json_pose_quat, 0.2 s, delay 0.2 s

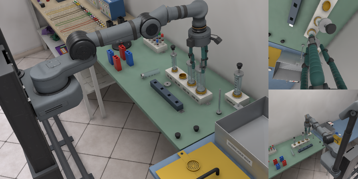R 741 -75 199, 2 -1 -100, 32 95 0, 52. Base. Camera -50 -1085 1069, 31 73 -60, 87 -48 -13
{"arm": {"position": [0.741, -0.075, 0.199], "rotation": [0.011, 0.161, 0.987, -0.003], "gripper": 0.052}, "base": [0.000, 0.000, 0.000]}

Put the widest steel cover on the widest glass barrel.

{"arm": {"position": [0.743, -0.075, 0.196], "rotation": [0.015, 0.164, 0.986, 0.000], "gripper": 0.068}}
